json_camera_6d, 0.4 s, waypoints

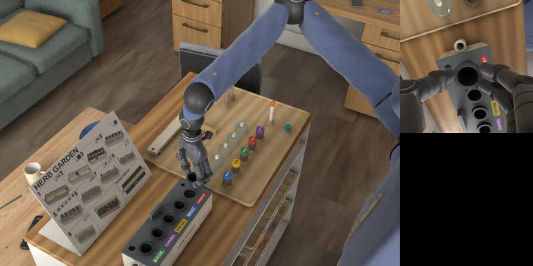R -23 144 1653, 1 73 69, 65 52 -56, 38, tips 0 -30 176, 15 30 178, -15 31 178. Base. Camera 1407, 0 -73 -68
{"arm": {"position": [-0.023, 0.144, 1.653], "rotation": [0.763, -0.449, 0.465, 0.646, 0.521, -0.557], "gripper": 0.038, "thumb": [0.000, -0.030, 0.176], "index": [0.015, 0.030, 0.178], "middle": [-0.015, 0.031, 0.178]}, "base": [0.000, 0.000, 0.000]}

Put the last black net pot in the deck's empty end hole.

{"arm": {"position": [-0.036, 0.158, 1.649], "rotation": [0.760, -0.447, 0.472, 0.650, 0.522, -0.552], "gripper": 0.023, "thumb": [0.000, -0.021, 0.174], "index": [0.015, 0.023, 0.176], "middle": [-0.015, 0.023, 0.176]}, "base": [0.000, 0.000, 0.000]}
